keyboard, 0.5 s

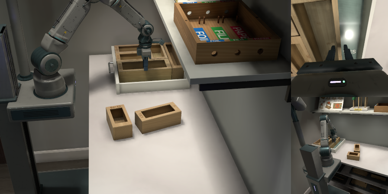R 0 986 1855, 0 100 0, 14 0 -99, 28. Base. Camera 1081, 0 54 84, 100 0 0

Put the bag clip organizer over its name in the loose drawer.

> a15 r17 s67 q16 z3
